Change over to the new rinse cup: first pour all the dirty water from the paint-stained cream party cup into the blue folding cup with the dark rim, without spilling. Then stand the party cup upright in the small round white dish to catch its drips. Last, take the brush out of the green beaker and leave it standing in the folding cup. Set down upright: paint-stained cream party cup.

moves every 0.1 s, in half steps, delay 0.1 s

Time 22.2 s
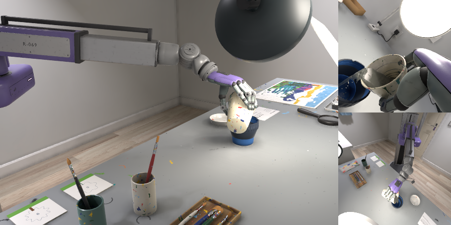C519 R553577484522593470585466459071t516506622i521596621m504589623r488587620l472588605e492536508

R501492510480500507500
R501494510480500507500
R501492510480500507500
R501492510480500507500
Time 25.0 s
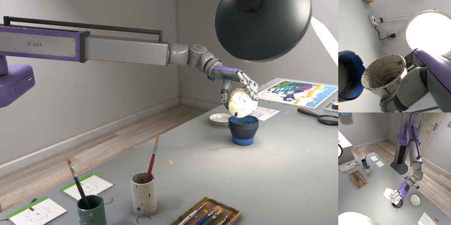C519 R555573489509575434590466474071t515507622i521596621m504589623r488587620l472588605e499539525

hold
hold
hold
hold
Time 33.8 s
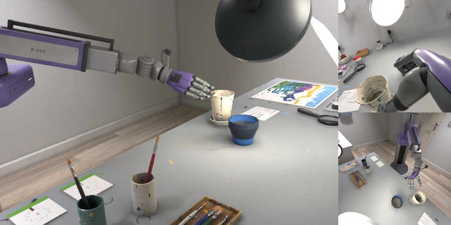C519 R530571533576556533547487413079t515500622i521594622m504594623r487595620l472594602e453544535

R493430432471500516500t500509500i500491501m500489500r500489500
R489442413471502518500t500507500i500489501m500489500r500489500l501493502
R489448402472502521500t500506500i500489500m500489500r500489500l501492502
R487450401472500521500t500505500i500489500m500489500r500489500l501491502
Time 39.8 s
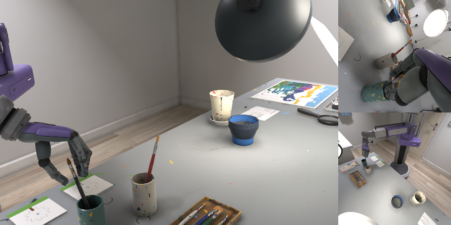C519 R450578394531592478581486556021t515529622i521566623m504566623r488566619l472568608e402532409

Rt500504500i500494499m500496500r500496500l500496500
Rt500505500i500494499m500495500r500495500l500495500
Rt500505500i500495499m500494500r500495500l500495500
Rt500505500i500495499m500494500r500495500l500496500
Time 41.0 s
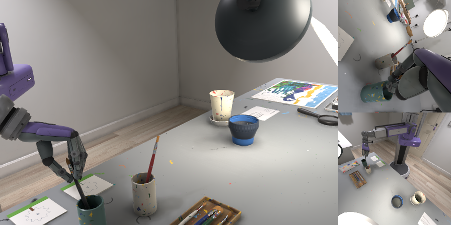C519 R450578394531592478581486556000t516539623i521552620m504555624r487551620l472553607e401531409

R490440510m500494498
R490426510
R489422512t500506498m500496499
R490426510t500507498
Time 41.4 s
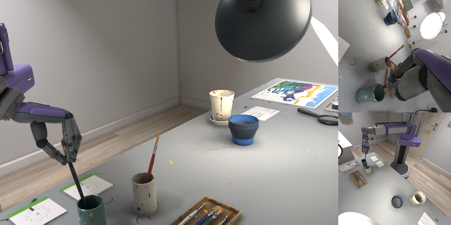C519 R448567396531592478581486556000t516540622i521550620m504554623r487548620l472550606e400522411

R491442509i499498499m501496498
R494460506t500507497
R498478503t499506498
Rt499505498m500495498
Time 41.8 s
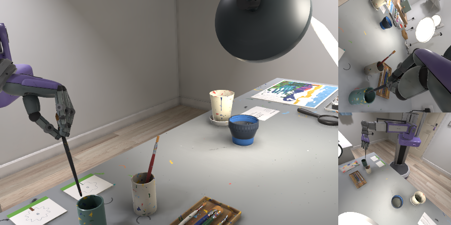C519 R446555398531592478581486556000t516541622i521550620m504554624r487548620l472550606e398512412

hold
R499500502i500499500
hold
hold
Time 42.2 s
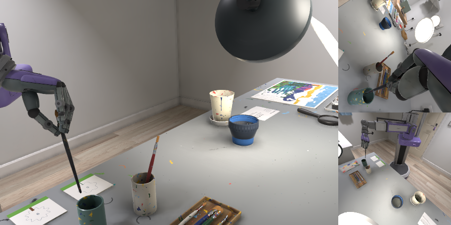C519 R446553398531592478581486556000t516541622i521550619m504554624r487548620l472550606e398511412

R508496507503500499500
R516492516505500498500
R531486531509502496500
R544482543513504493500
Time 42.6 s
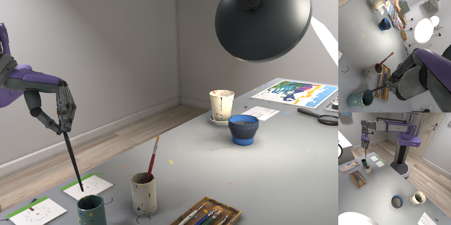C519 R448553399532593480581484556000t516541622i521550620m504554624r487548620l472550606e399511413

R560476557517506491500
R569474564519508490500
R575476570520508488500
R577480571523506488500t500506498i500498499
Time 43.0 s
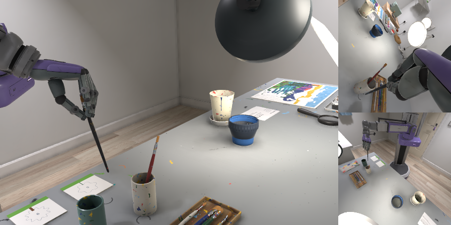C519 R459549410536593488582475551000t516541622i521550620m504554624r487548620l472550606e406510419

R576484573523506488500t500507498i500497499
R574490572520508488500
R574492572520508488500t500507497
R576494573521508487500t500507497m501494498
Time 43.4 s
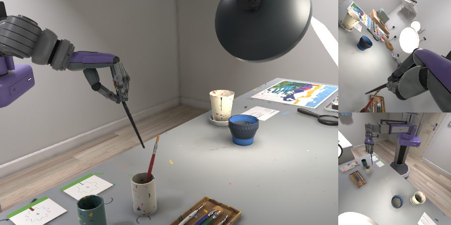C519 R473546423541591499582463543000t516541622i521550620m504554624r487548620l472550606e416511429

R578494574521506487500
R578496574523506488500
R577498571523508488500
R576498573521508487500
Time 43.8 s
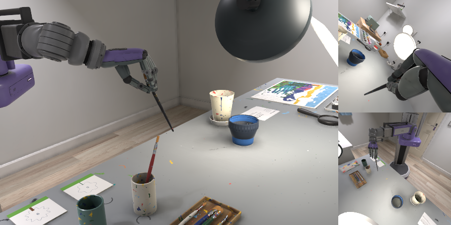C519 R491544440549586511581450531000t516540622i521550620m504554624r487548620l472550606e427515439

R576502573520508488500
R576508573520508488500
R575516570521508487500
R572520568521508487500
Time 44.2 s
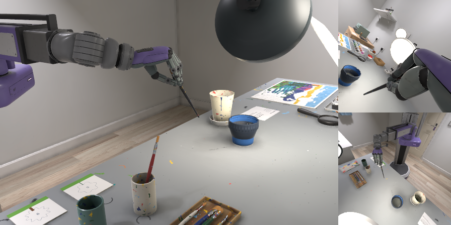C519 R507545455556580521578441519000t516540622i521550620m504554624r488548620l472550606e437521450

R561524559519506490500
R547524547517506491500
R532520529511504492500
R518514517507502495500
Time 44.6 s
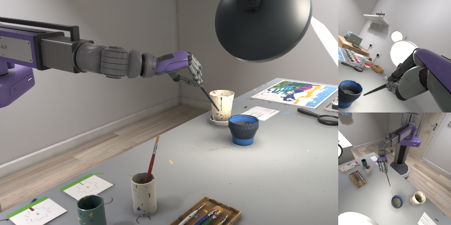C519 R520549467562573529574434507000t516540622i521550620m504554624r488548620l472550606e447529459

R506506506504502497500t500506498i500498499
R501502503
Rm500495498
hold
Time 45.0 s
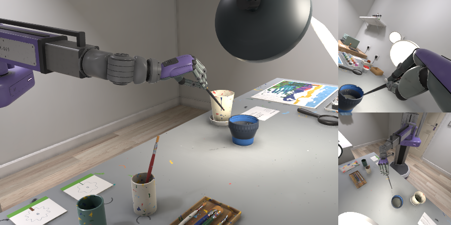C519 R522551469564570530573432503000t516541622i521550619m504554624r487548620l472550606e448532461

hold
hold
R498498499
R497498498
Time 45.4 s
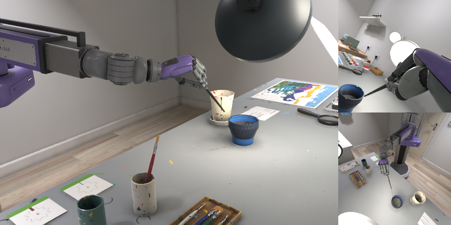C519 R522551469564570530573432503000t516540622i521550620m504554624r487548620l472550606e449532461

hold
hold
hold
R506502506
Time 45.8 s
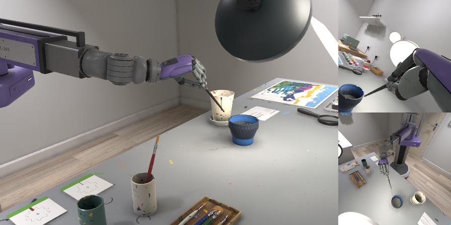C519 R522551469564570530573432503000t516540622i521550620m504554624r487548620l472550606e448532461

R516506516
R530514528501500498500
R540520539500500496500
R548526545500500496500
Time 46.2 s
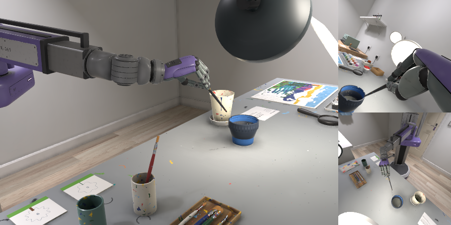C519 R525553472564570530573432503000t516540622i521550620m504554624r488548620l472550606e451534463

R550526546
R548530545502500497500
R542536540t500507498
R528546527t500506498
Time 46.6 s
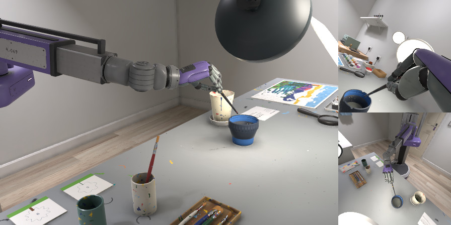C519 R536559481566568531571430503000t516540622i521550620m504554624r487548620l472550606e460540471

R518556517
R512560511
R512560511
R517556514
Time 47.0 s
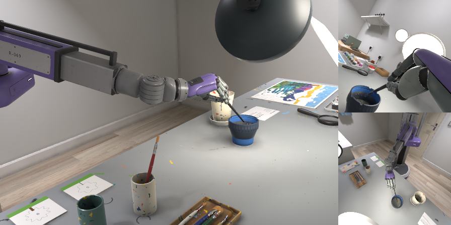C519 R541570486567568531571429503000t516540622i521550620m504554624r487548620l472550606e465550474

R522552514
R520542514
R513532510
R506518506
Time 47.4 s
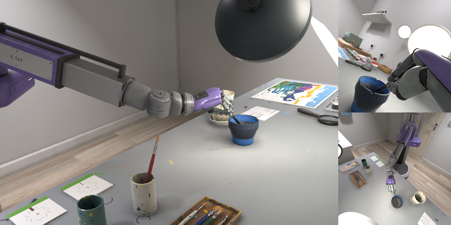C519 R544580489567568531571429503000t516540622i521550620m504554624r487548620l472550606e470559476

R502510501i500498500
Rt499501499i500503501m500500499r500505501l499504501
Rt499493500i500511503m500509500r500512501l499511502
R497498501t499487500i501516503m500514500r499518500l500518502
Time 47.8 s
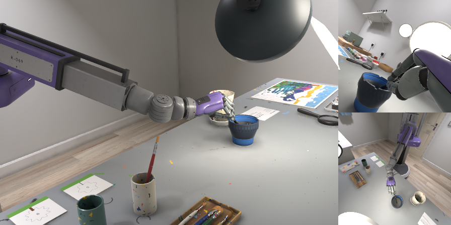C519 R546584489567568531571429503000t516540622i522551620m504554624r487548620l472550606e471562477

Rt499487500i500514502m501511499r500513500l501514501
Rt500492500i499508501m500507499l501506500
Ri499503500m500502499r501505499l502503500
Rm500501499r500503499l501504500
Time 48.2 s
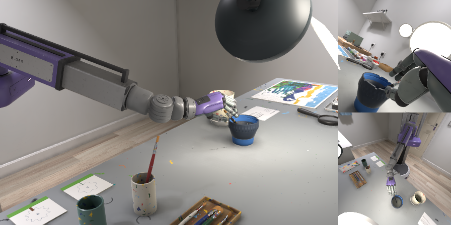C519 R546584490567568531571429503023t515529622i522566623m504567624r487565620l472567608e471562477

Rl500503500
Rl500502500
Rl500502500
Rl500502500
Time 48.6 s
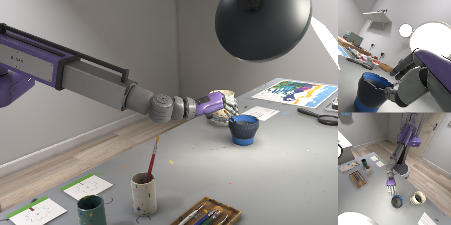C519 R546584490567568531571429503026t515527622i521568623m504568623r487568619l472570608e471562477

hold
hold
R493492496499502497500t500497500i500503500m500503500r500504500l500502500
R486486492t500494500i500507500m500507500r500507500l500505499
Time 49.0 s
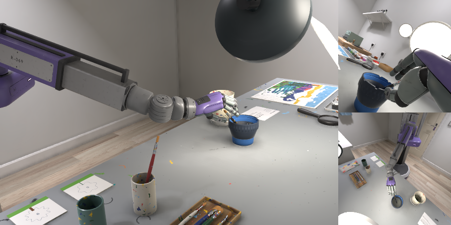C519 R546584490567568531571429503026t515527622i521568623m504568623r487568619l472572608e471562477

R475476488t500490500i500510500m500510500r500510500l500508499
R467466486t500489500i500511500m500511500r500511500l500508498
R458454481t500488500i500511500m500511500r500511500l500510498
R453442478t500488500i500511500m500511500r500511500l500510497
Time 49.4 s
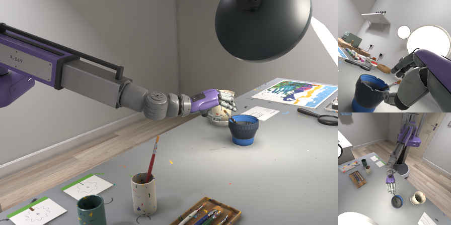C519 R542580488568567530570429502041t515520622i521576623m504576623r487577619l472578607e466559476

R452432480t500488500i500511499m500511500r500511500l500510497
R455428482t500489500i500511498m500511500r500510500l500510496
R463426484t500489500i500510498m500511500r500508500l500508497
R471434486t500489500i500510497m500511500r500510500l500508496
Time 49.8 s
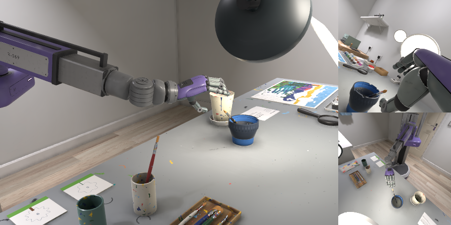C519 R532567483568567530570429502073t515503622i521591622m504592623r487592620l472592603e457548473

R480450491t500490500i500509497m500510500r500511500l499507496
R489468496
R494484499
hold
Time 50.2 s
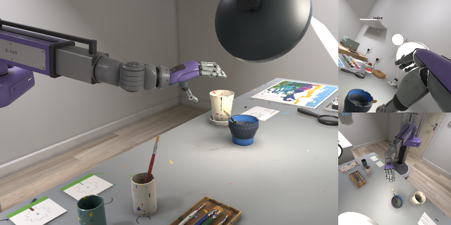C519 R528557481567567530570429502093t515491622i521603619m504604623r487605620l472601599e453539472

hold
hold
hold
hold
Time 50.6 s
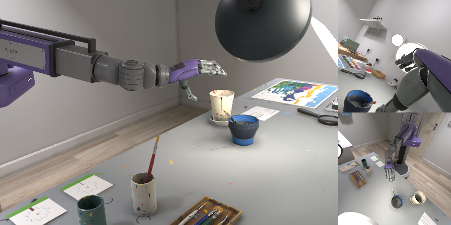C519 R528556481568567530570429502093t515490622i521604619m504605623r487606620l471601598e452538471

hold
hold
hold
hold
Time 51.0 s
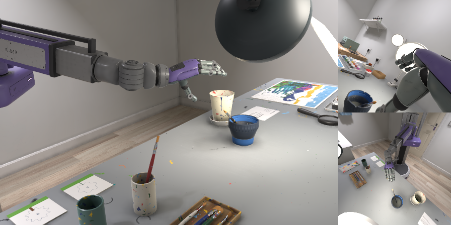C519 R528556481568567530570429502093t515490622i521604619m504605623r487606620l471601598e452538471

hold
hold
hold
hold
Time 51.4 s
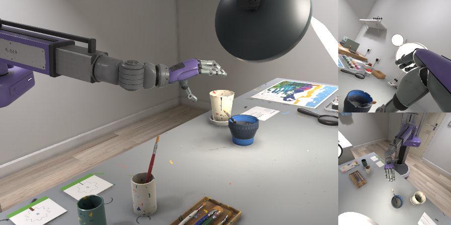C519 R528556481568567530570429502093t515490622i521604619m504605623r487606620l471601598e452538471

hold
hold
hold
hold
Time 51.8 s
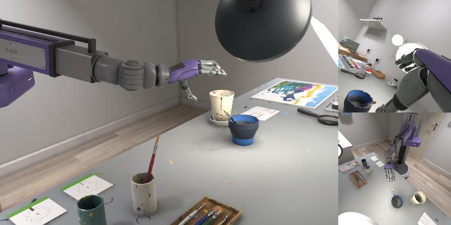C519 R528556481568567530570429502093t515490622i521604619m504605623r487606620l471601598e452538471

done
